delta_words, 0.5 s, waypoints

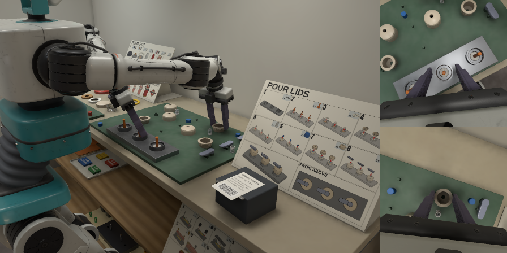R 114 489 1187, 15 97 19, 78 0 -63, 52. L -184 464 1084, 35 93 13, 35 0 -94, 68. Base. Camera 528, 0 39 92, 100 1 0

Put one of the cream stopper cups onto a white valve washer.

R left 62 up 40 near 18 ccw 2 close 6 L left 4 up 27 away 52 tipnear 2 tipleft 5 B500500500
